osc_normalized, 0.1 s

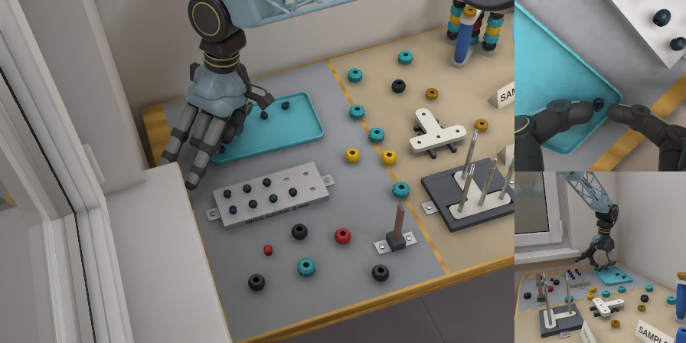R 754 443 803, -14 15 -98, -68 70 21, 15, tips 0 -20 158, 30 123 158, 0 18 160, -30 125 157. Base. Camera -47 462 1715, 62 -6 -78, -19 -98 -8

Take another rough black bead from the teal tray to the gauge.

[-0.001, -0.001, -0.015, 0.001, 0.001, 0.011, 0.81, 0.000, 0.000, 0.000, 0.000, -0.016, 0.018, 0.000, 0.000, 0.000, 0.000, 0.000, 0.000, 0.000, 0.000, 0.000]
